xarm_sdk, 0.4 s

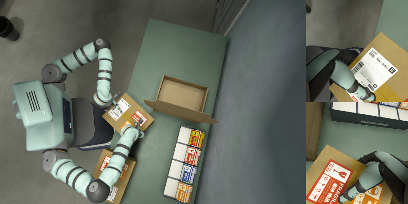R 489 -108 139, -6 60 -80, 42 -71 -56, 81, tips 13 -10 103, 18 88 105, 4 92 105. L 368 34 142, 39 -51 -76, 47 -61 64, 81, tips 12 11 103, 18 -89 104, 3 -90 105. Base. Camera 564 -199 1270, 2 20 -98, 99 -15 -1
right.set_servo_cartesian([488.9, -108.1, 139.4, -144.8, -11.9, 22.5])
right.set_gripper_position(850)
right.move_thumb(12.7, -10.2, 103.3)
right.move_index(17.9, 88.2, 104.6)
right.move_middle(4.1, 92.0, 104.9)
left.set_servo_cartesian([367.9, 34.0, 141.7, 139.9, 0.2, 37.5])
left.set_gripper_position(850)
left.move_thumb(12.3, 10.6, 102.8)
left.move_index(17.9, -89.1, 104.2)
left.move_middle(3.4, -89.8, 105.2)
base.move(0.0, 0.0, 0.0)

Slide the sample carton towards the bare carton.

right.set_servo_cartesian([518.9, -117.4, 139.3, -143.3, -11.9, 37.8])
right.set_gripper_position(750)
right.move_thumb(12.8, -10.4, 103.5)
right.move_index(16.7, 78.9, 107.5)
right.move_middle(1.9, 60.6, 104.0)
left.set_servo_cartesian([374.2, -21.9, 142.3, 138.1, 0.4, 53.0])
left.set_gripper_position(769)
left.move_thumb(12.4, 11.1, 102.9)
left.move_index(16.9, -72.5, 108.3)
left.move_middle(4.1, -70.2, 106.1)
